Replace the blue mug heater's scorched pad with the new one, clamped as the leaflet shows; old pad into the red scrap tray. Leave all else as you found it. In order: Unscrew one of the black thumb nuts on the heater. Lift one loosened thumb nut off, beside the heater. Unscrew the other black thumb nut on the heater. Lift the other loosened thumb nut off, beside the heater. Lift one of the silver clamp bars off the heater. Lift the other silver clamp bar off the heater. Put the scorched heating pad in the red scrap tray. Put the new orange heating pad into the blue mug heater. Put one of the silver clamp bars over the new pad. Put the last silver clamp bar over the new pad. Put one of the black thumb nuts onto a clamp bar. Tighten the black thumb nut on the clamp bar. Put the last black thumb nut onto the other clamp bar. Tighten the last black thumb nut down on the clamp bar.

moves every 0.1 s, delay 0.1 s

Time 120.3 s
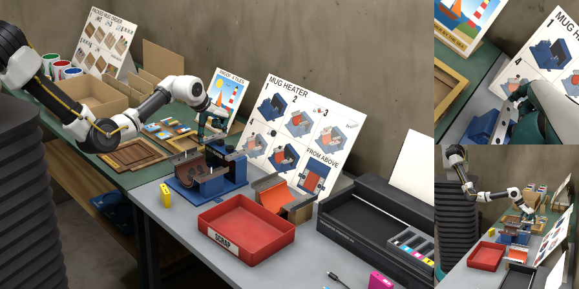C528 R498703648499600500578501562059t514497624i515595626m506545563r490542556l478542551e419667581

hold
R499499500
hold
hold
Rt501513501i501487501
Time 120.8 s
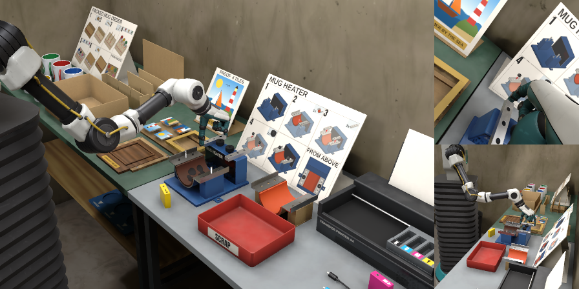C528 R498705648500600500578500562059t514496624i515596625m506545563r490542556l478542551e419667581

Rt501500500i500499500
Rt500498500i500502500
Rt500496500i500504500
Rt500493499i500509499m500499503r500499502l500499501
Rm500499506r500497503l500498504
Rr500498506l500499503
Rm500500506r500499504l501499505
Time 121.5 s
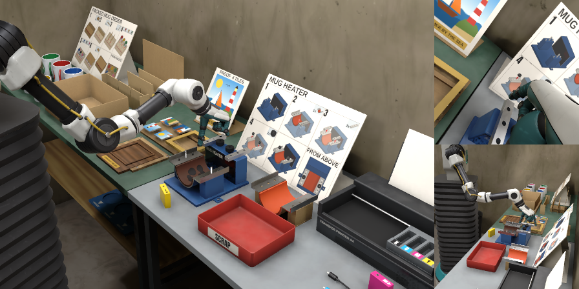C528 R498705648500600500578500562071t515489623i515605624m506544565r490541558l478541553e419667581

Rm500500506r500500503l501499504
Rr500500502l501499504
R499497500r500500502l500500502
Rm500500501r500500502l500500502
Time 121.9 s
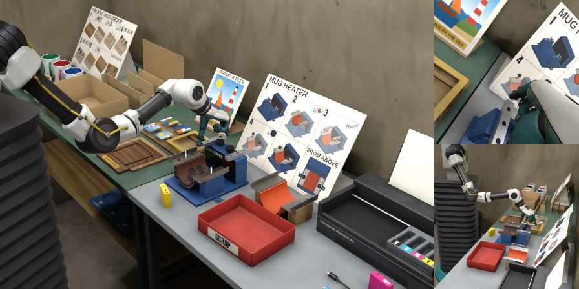C528 R498705648500600500578500562072t515487623i515604624m506544573r490540563l479539558e419667581

Rr500500502
hold
Rr500500501
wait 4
R498498499
hold
